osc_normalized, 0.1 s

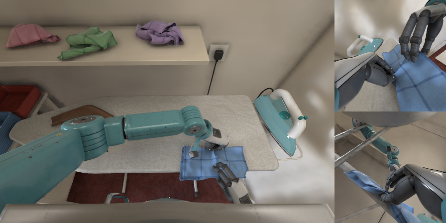R 243 -177 900, 79 36 -50, 45 21 87, 31, tips 15 20 125, 21 65 125, 4 67 125. L 334 -178 894, 1 -1 -100, -6 100 -1, 0, tips 18 -43 123, 20 -58 124, 6 -49 125. Base. Head 0 54. Camera 109 0 1457, 58 0 -81, 0 -100 0

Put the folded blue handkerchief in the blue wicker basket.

[-0.004, -0.002, -0.006, 0.000, 0.000, 0.000, 0.54, 0.000, 0.009, 0.000, 0.000, -0.009, 0.000, 0.000, -0.010, 0.000, 0.000, 0.000, 0.000, 0.000, 0.000, 0.000, 1.00, 0.000, 0.000, 0.000, 0.000, 0.000, 0.000, 0.000, 0.000, 0.000, 0.000, 0.000, 0.000, 0.000, 0.000]
